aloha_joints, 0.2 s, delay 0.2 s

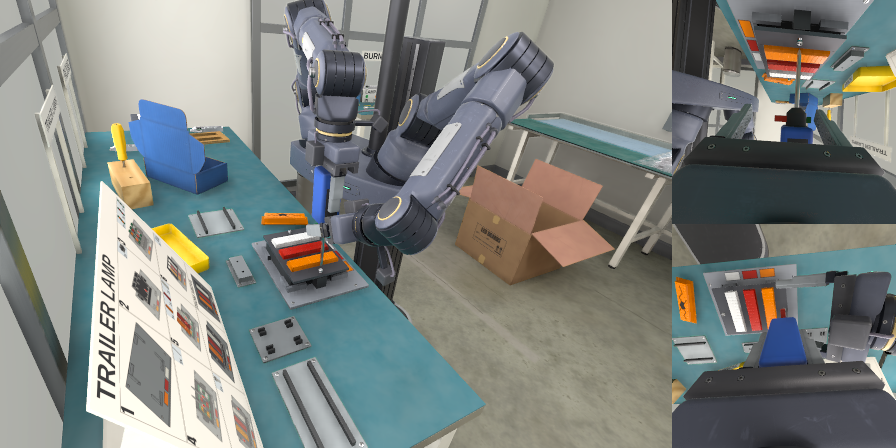R joints -47 71 7 46 -19 80 75, 445 241 216, 0 0 -100, 30 95 0, 42. L joints 41 47 20 83 13 84 -133, 431 254 159, -26 -83 -50, 95 -31 1, 90. Torso joints 560. Base. Camera 912 661 525, -66 -56 -50, -68 72 10
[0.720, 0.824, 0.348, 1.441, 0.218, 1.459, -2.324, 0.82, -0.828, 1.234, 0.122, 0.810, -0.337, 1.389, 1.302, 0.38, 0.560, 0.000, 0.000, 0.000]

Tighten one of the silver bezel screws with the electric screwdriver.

[0.708, 0.881, 0.342, 1.299, 0.206, 1.542, -2.306, 0.82, -0.823, 1.246, 0.118, 0.837, -0.338, 1.351, 1.307, 0.29, 0.560, 0.000, 0.000, 0.000]
